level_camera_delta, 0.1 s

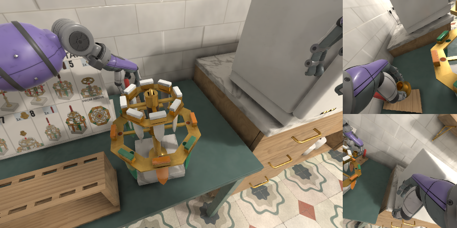R 269 142 231, 0 100 0, -10 0 99, 41, tips 15 19 124, 23 75 125, 7 75 126, -10 40 66. L -142 323 437, -1 100 0, -70 0 -71, 22, tips 15 -28 124, 24 -65 125, 6 -64 125, -10 -42 56. Base. Camera 1216, 0 71 70, 100 0 0

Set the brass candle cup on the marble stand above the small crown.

R500500500t500499500i500500500m500500500r500500500 L508464486500482499485t502482495i499508498m500509497r500500500 B500500500
